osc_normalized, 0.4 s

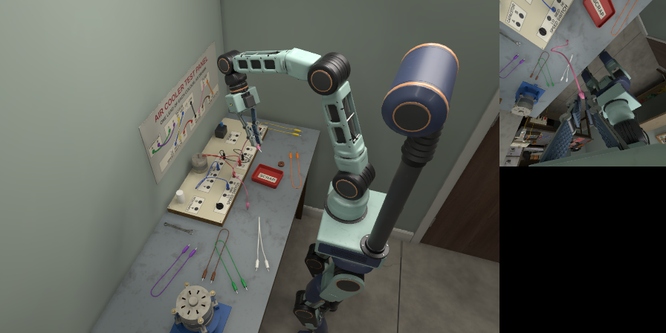R 385 -69 416, -39 26 -88, -56 -83 0, 11. Base. Camera 89 813 1245, 24 -65 -72, -95 -32 -2

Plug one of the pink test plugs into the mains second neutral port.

[0.186, -0.431, -0.265, -0.099, -0.213, 0.382, 1.00, 0.000, 0.000, 0.000]
